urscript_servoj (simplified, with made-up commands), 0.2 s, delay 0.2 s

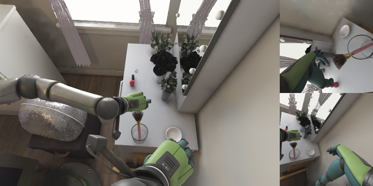R joints 93 46 -75 101 70 -79 43, 600 -173 397, 0 0 -100, 98 21 0, 96, tips 15 -12 123, 21 106 124, 4 106 125, -13 107 122, -28 104 102. L joints 56 15 -61 79 10 -78 17, 684 92 162, 22 51 -83, -91 42 1, 51, tips 15 -13 124, 23 -78 125, 6 -81 125, -10 -40 66, -22 -39 60. Camera 526 -188 824, 26 42 -87, 86 -51 2
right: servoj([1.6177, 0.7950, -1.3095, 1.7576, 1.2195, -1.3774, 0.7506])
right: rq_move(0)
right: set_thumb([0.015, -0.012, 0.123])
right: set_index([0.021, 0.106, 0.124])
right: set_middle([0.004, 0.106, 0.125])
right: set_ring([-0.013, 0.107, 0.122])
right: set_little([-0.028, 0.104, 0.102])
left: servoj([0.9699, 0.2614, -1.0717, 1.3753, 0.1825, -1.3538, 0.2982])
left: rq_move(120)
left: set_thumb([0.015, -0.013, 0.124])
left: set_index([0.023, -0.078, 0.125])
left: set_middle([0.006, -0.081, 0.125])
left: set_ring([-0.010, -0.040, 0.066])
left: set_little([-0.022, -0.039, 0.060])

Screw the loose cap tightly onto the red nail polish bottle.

left: servoj([0.9766, 0.3947, -0.9852, 1.3052, 0.3321, -1.1780, 0.1573])
left: rq_move(159)
left: set_thumb([0.015, -0.021, 0.124])
left: set_index([0.023, -0.072, 0.125])
left: set_middle([0.006, -0.072, 0.125])
left: set_little([-0.021, -0.039, 0.060])
